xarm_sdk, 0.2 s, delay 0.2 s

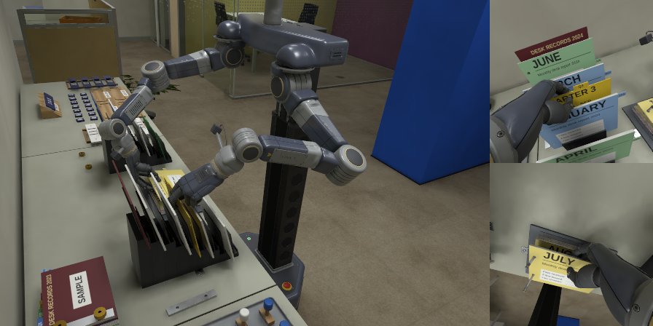R 444 -6 94, -86 32 -40, 37 -17 -91, 21, tips 18 54 119, 23 95 125, 1 85 128, -10 38 58, -21 38 55. L 458 314 216, 5 -37 -93, -100 -6 -3, 2, tips 22 -68 108, 21 -85 126, 6 -86 127, -10 -38 58, -21 -37 55. Base. Camera 742 1070 795, -45 -74 -49, -87 48 6
right.set_servo_cartesian([444.5, -6.2, 94.5, -113.8, 1.5, 68.8])
right.set_gripper_position(183)
right.move_thumb(18.0, 54.4, 118.6)
right.move_index(23.0, 94.7, 125.0)
right.move_middle(1.3, 85.4, 128.3)
right.move_ring(-9.9, 37.6, 58.3)
right.move_little(-21.1, 37.6, 54.5)
left.set_servo_cartesian([458.5, 313.8, 216.4, -178.3, -21.9, -87.2])
left.set_gripper_position(20)
left.move_thumb(21.5, -68.4, 108.5)
left.move_index(21.1, -85.5, 125.6)
left.move_middle(5.6, -85.8, 126.5)
left.move_ring(-10.0, -37.9, 58.1)
left.move_little(-20.9, -37.4, 54.9)
base.move(0.0, 0.0, 0.0)

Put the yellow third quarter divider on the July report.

right.set_servo_cartesian([445.4, -6.6, 94.2, -113.8, 1.5, 68.8])
right.set_gripper_position(168)
right.move_thumb(17.8, 53.9, 118.8)
right.move_index(23.1, 94.8, 125.0)
right.move_middle(1.2, 82.0, 128.4)
right.move_ring(-10.3, 37.7, 58.4)
right.move_little(-20.4, 37.8, 54.4)
left.set_servo_cartesian([460.4, 312.4, 215.3, -178.7, -22.0, -87.3])
left.set_gripper_position(0)
left.move_thumb(23.1, -74.9, 101.4)
left.move_index(21.3, -64.3, 124.5)
left.move_middle(4.4, -70.7, 124.8)
left.move_ring(-10.2, -37.8, 58.2)
left.move_little(-20.3, -37.5, 54.7)
base.move(0.0, -0.1, 0.0)
